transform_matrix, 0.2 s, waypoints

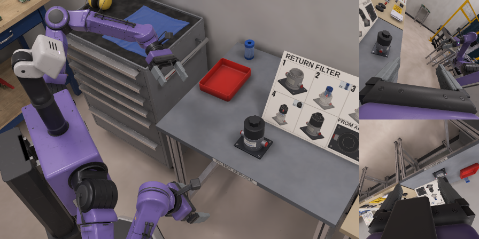R 311 -395 247, 55 13 -82, -6 99 11, 94. L 482 50 300, 4 -93 -36, -89 -19 42, 94. Base. Camera 117 -921 1269, 23 61 -75, 88 -47 -11
right matrix: -0.831 -0.064 0.553 0.311 0.010 0.992 0.129 -0.395 -0.556 0.113 -0.823 0.247; gripper: 0.094
left matrix: 0.458 -0.888 0.036 0.482 -0.304 -0.195 -0.933 0.050 0.835 0.416 -0.359 0.300; gripper: 0.094
base: 0.000 0.000 0.000

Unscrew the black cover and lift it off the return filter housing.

right matrix: -0.831 -0.064 0.553 0.311 0.010 0.991 0.130 -0.396 -0.556 0.114 -0.823 0.246
left matrix: 0.458 -0.888 0.036 0.481 -0.304 -0.195 -0.932 0.050 0.835 0.416 -0.360 0.300
base: 0.100 -0.008 -0.165
